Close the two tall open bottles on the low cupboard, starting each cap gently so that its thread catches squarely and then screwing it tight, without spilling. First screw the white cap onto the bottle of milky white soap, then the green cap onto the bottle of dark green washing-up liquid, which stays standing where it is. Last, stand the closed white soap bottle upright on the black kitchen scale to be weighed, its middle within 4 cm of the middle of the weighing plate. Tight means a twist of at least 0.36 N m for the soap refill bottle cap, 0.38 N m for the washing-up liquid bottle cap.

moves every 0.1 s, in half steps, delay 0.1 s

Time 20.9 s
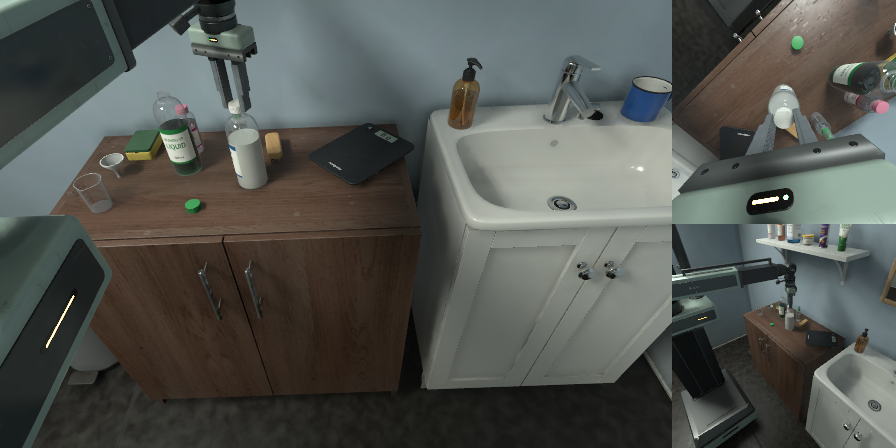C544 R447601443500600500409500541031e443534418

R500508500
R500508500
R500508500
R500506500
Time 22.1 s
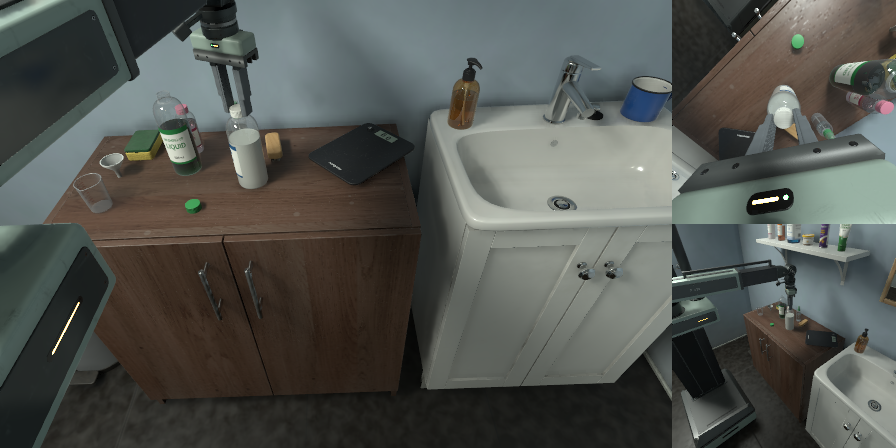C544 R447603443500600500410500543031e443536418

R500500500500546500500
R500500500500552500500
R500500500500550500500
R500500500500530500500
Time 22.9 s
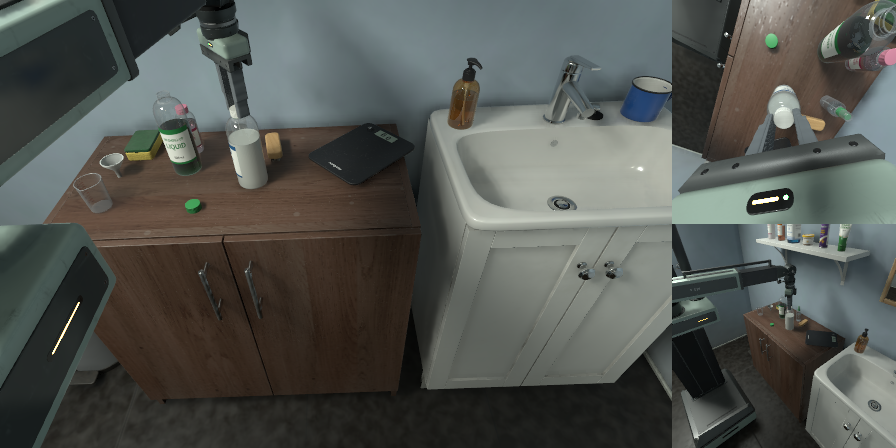C544 R447603443500600500438500578031e443536418

R500502500
R500504500
hold
hold
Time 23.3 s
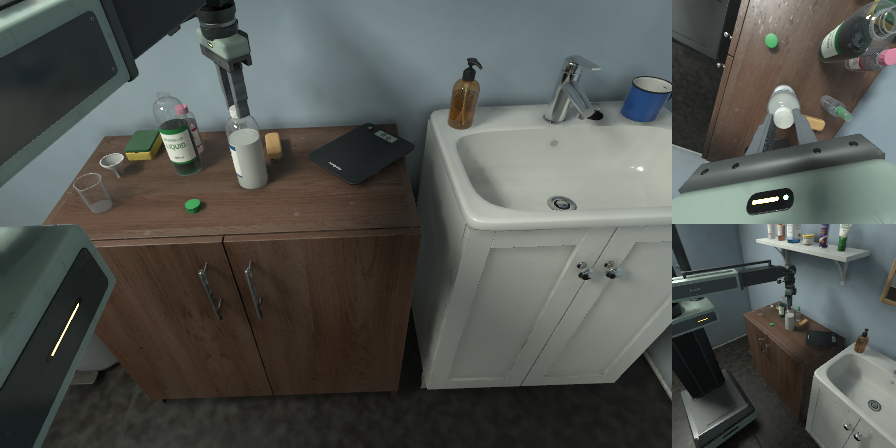C544 R447603443500600500438500578031e443536418

R500504500498530501500
R500504500498562501500
R500504500498582501500
R500504500498594501500
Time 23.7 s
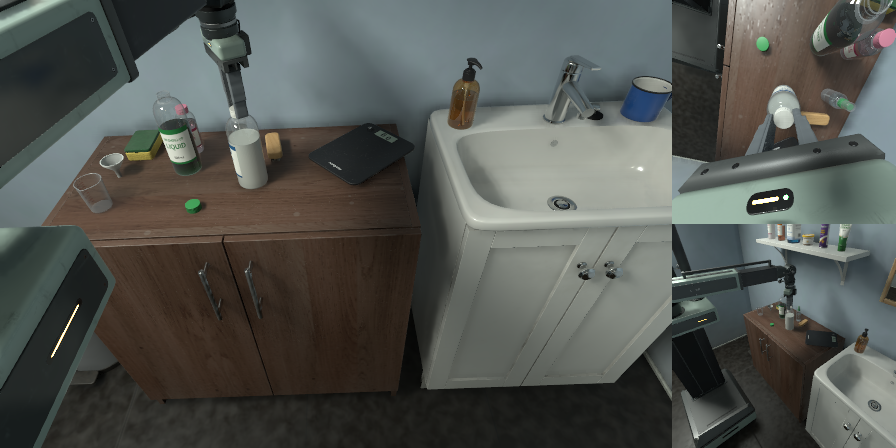C544 R447603443500600500457500590031e443537418

R500504500498600501500
R500504500498602501500
R500504500498600501500
R500504500500600500500
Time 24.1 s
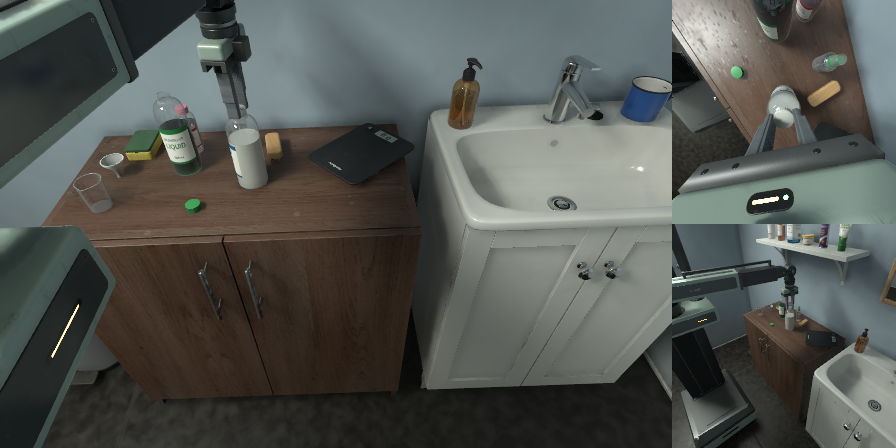C544 R447603443500600500529500596031e443537418

R500502500500600500500
R500502500498600501500
R498502501500600503500
R498502501501600502500
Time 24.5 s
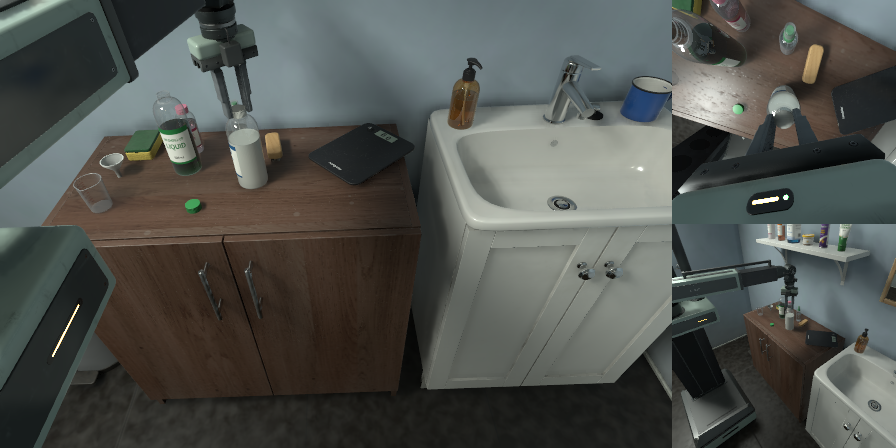C544 R447603442501600500587500550031e443537418

R498502501500602500500
R498502501501602502500
R498502501501600502500
R500502503501598502500
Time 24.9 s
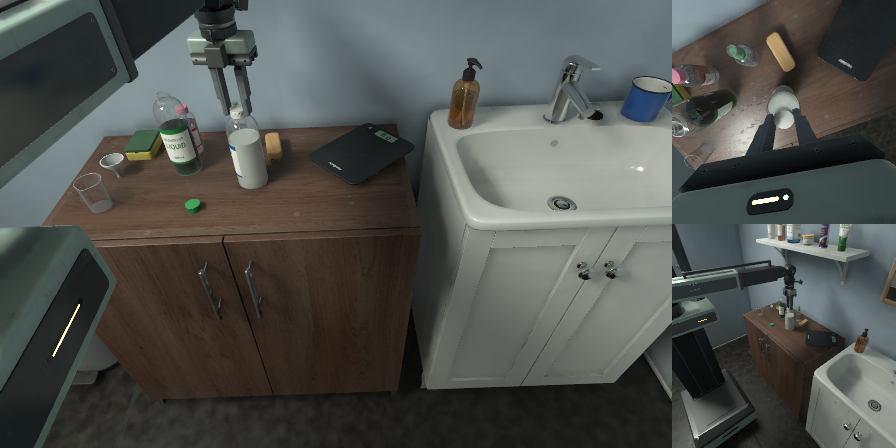C544 R447603442501600500594499466031e442537418

R500502503501588502500
R500500503501572502500
R501500502501542502500
R501500502501516502500
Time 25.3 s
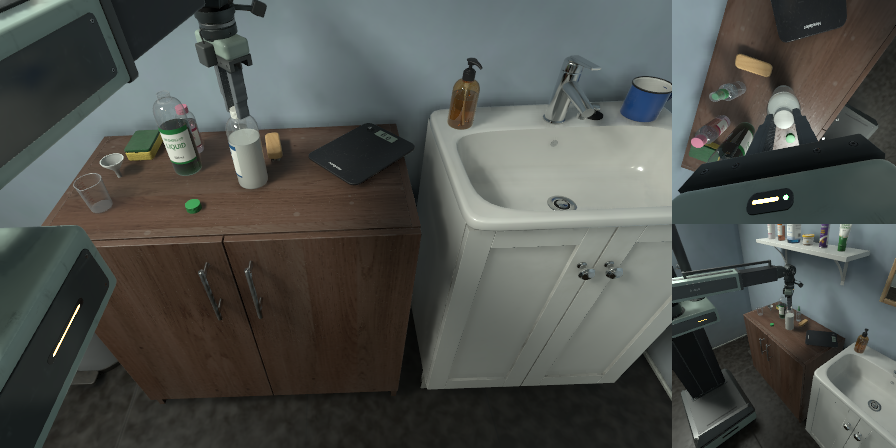C544 R446604442500600499559499420031e443537418

hold
hold
hold
R500502500
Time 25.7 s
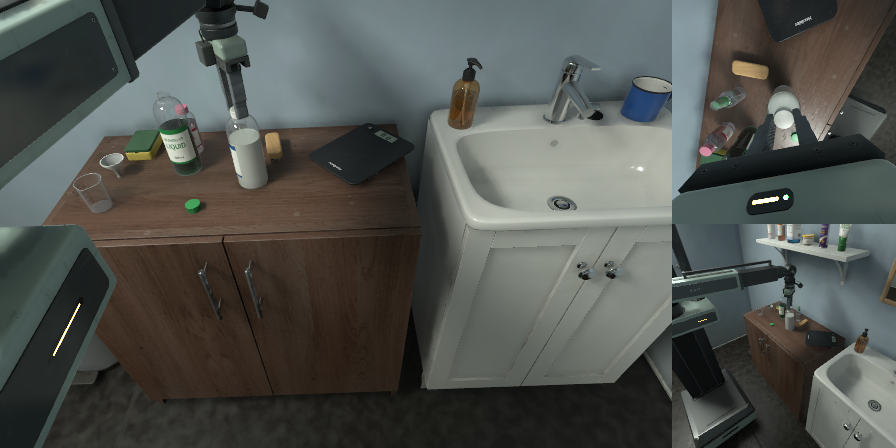C544 R447604443500600499556499417031e443537418

R500504500
hold
hold
R501504502500530500500
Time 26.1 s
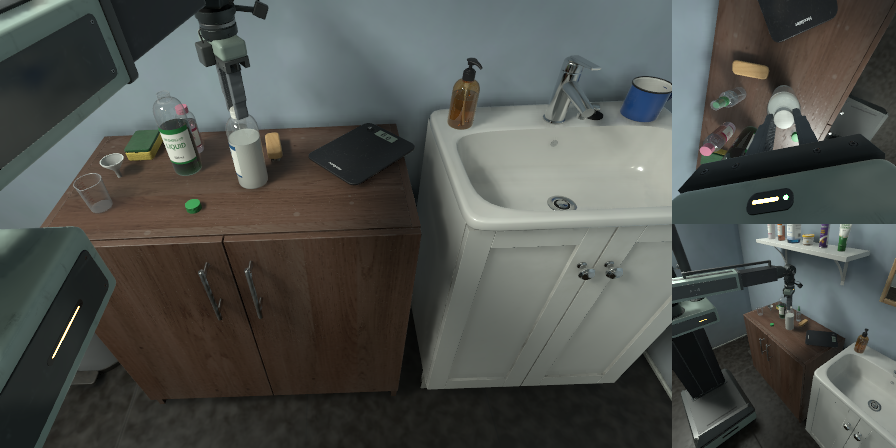C544 R446604442500600500556500417031e443537418

R500504500500564500500
R500504500500586500500
R500504503500594500500
R501504502498574501500
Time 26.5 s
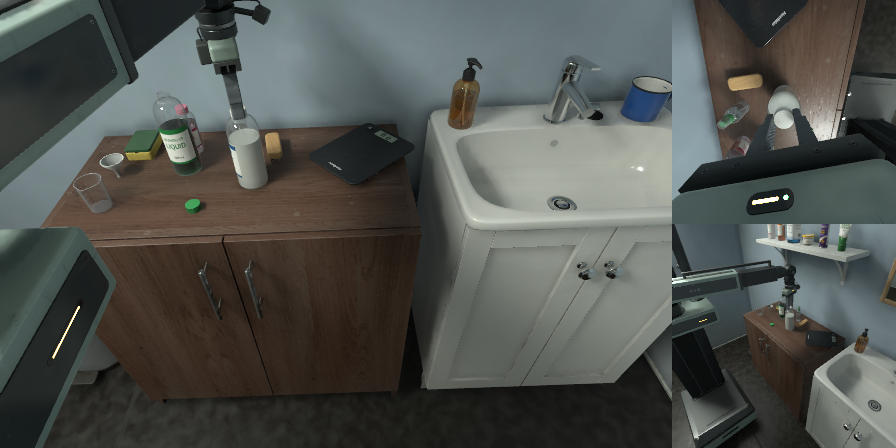C544 R446604443500600500519500402031e443537418

R500504500500550500500
R500502500500538500500
R500502500498536501500
R500502500498536501500
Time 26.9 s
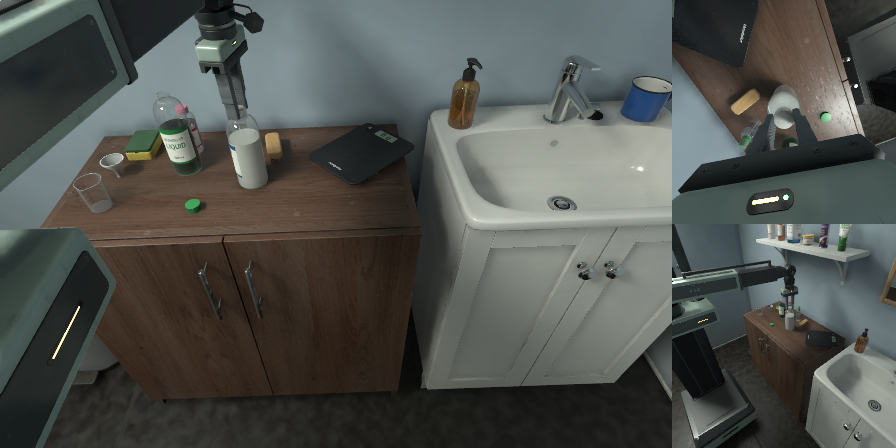C544 R446604443500600500472500404031e443537419

R500502500500540500500
R500502500500564500500
R501502502498590501500
R501502502498602501500
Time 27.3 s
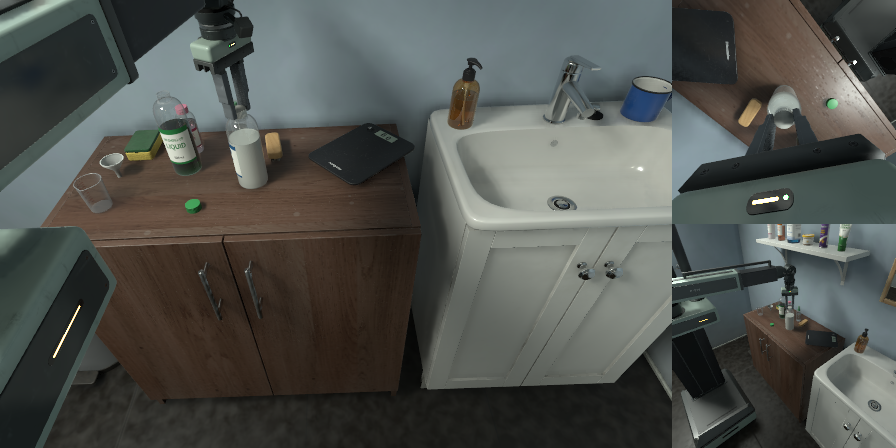C544 R447604443501600500442501418031e442537418

R501502502500602500500
R501502502501592502500
R501502502501576502511
R500502500500544500500
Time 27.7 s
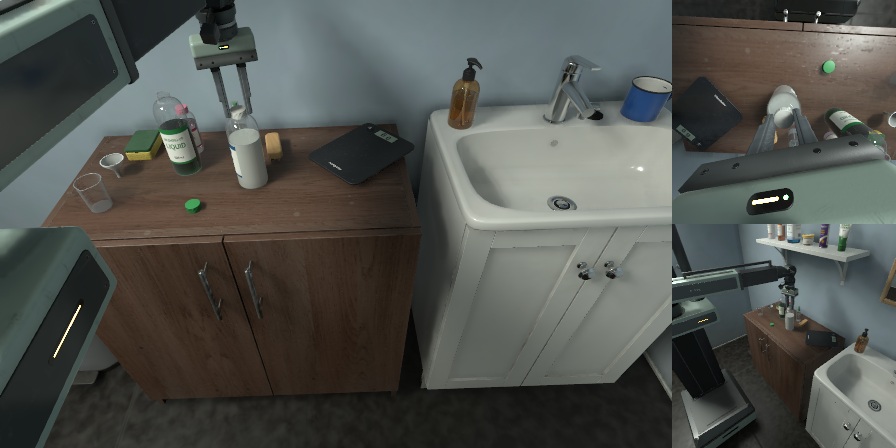C544 R447604443500600500402500479031e443537419

R500502500500516500500
hold
hold
hold
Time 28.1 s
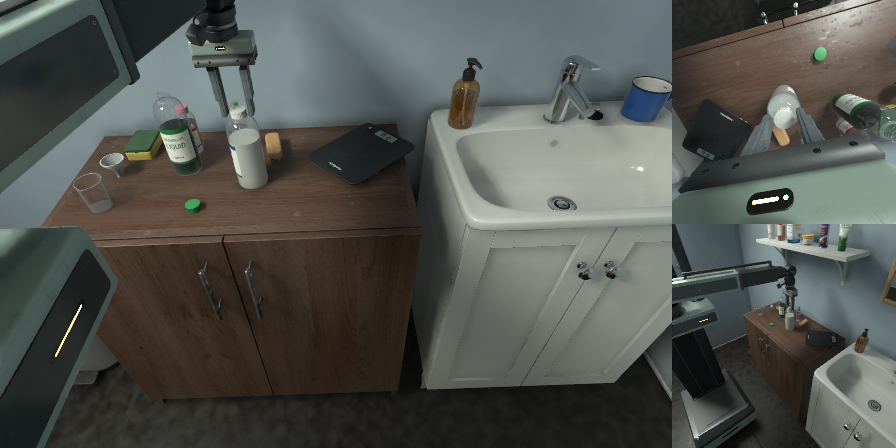C544 R447604443500600500400500499042e443537419

hold
hold
R500494500
R500484500e501484502
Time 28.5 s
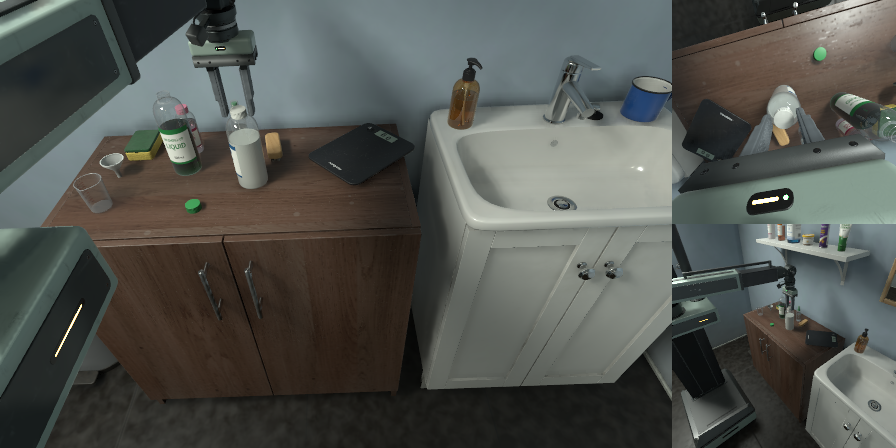C544 R447604443500600500400500499042e443537418

R500476500e501476502
R500478500e501478502
R500488500e501488502
hold
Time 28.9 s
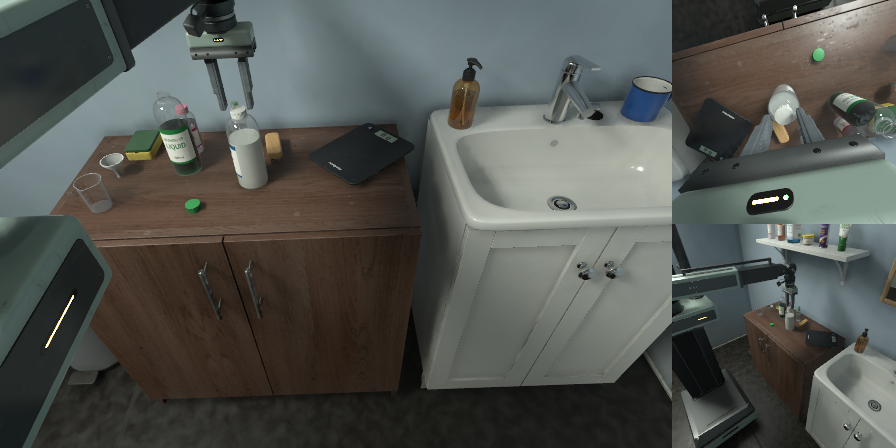C544 R447600443500600500400500499042e443533418

hold
R500500500500494500480
R500500500500470500500
R500500500500440500500
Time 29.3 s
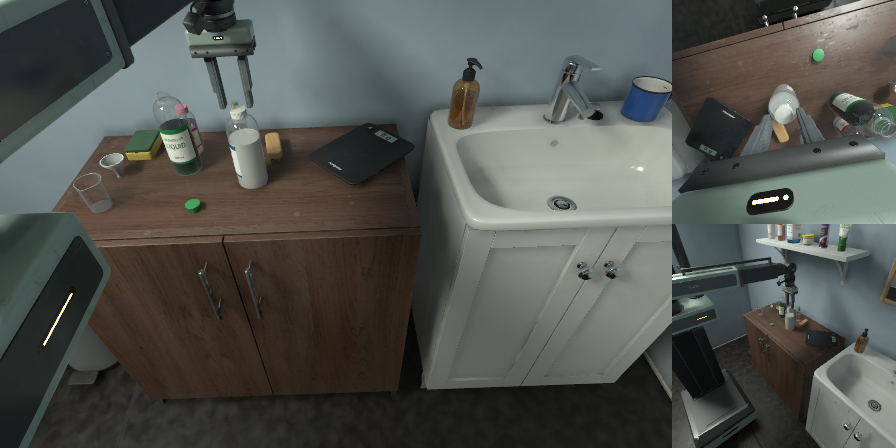C544 R447600443500600500400500497042e443533418

R500500500500414500500
R500500500500396500500
R502500499500388500500
R500500497500386500500
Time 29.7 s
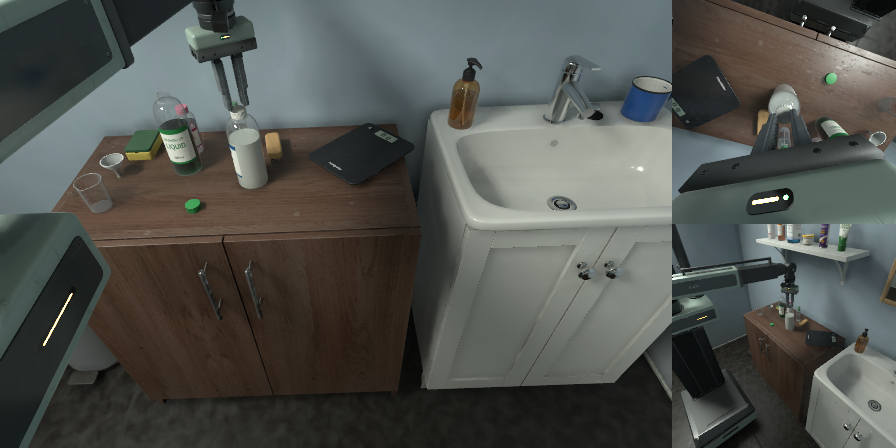C544 R447600443500600500420500440022e443533418

R499500498500386500500
R500500500500386500500
R500500500499386498500
R499500498499386498500
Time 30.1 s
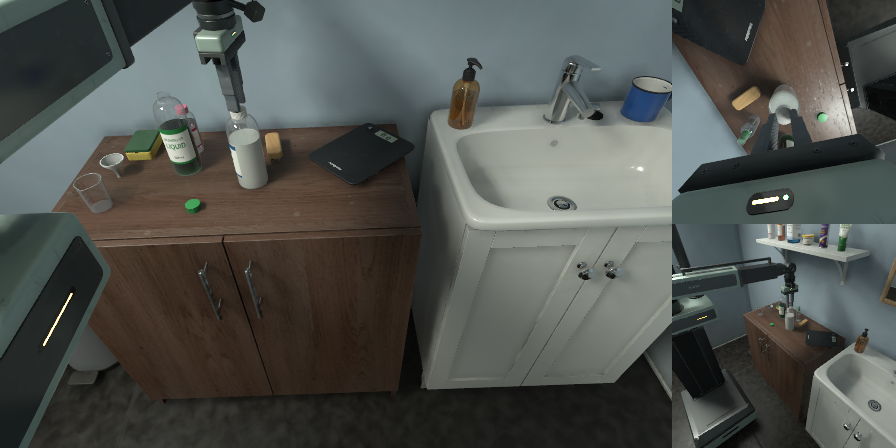C544 R447600443500600500495500400022e443533418

R499500498500388500500
R502500499500388500500
R502500499500386500500
R500500500500390500500
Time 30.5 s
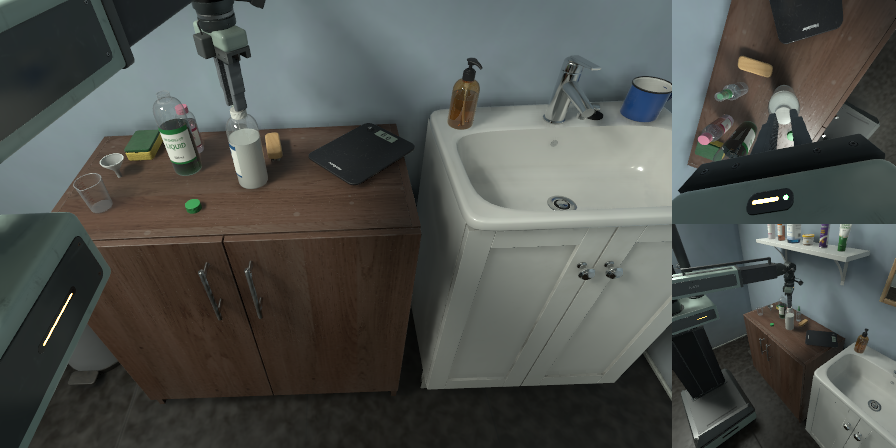C544 R447600442500600500573500432022e443533418

R500500500499416498500
R500500500499444498500
R499500498500470500500
hold
